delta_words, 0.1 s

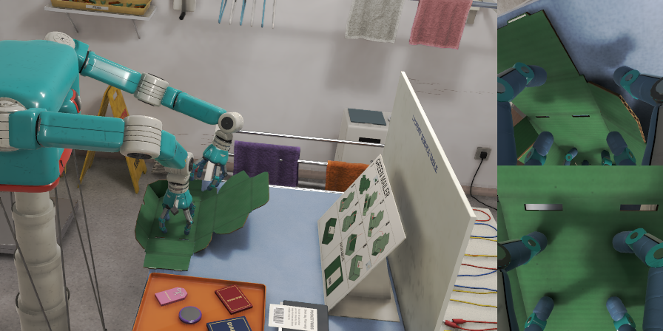R -123 1072 1514, 0 100 0, -70 0 72, 77, tips 0 -45 123, 45 0 123, 0 45 123, -45 0 123. L -54 1040 1725, -33 92 -21, 85 39 36, 78, tips 0 45 123, 45 0 123, 0 -46 123, -46 0 123. Base. Camera 1087, 4 49 87, 100 -9 0

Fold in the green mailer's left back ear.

R left 1 down 16 near 1 tipaway 0 close 1t500500500i484500499m500499501r508500500 L right 2 down 9 near 12 tipaway 0 close 1t500500500i501500500m500500500r500500500 B500500500
